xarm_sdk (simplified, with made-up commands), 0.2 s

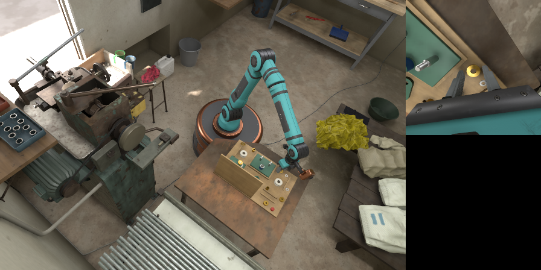R 407 520 829, 0 0 -100, -86 51 0, 42. Base. Camera 1303 383 2077, -52 -25 -82, -58 80 13
arm.set_servo_cartesian([407.0, 519.9, 829.3, 179.9, -0.1, -120.7])
arm.set_gripper_position(322)
base.move(0.0, 0.0, 0.0)

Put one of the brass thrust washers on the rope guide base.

arm.set_servo_cartesian([407.7, 520.6, 822.4, 179.9, 0.0, -120.7])
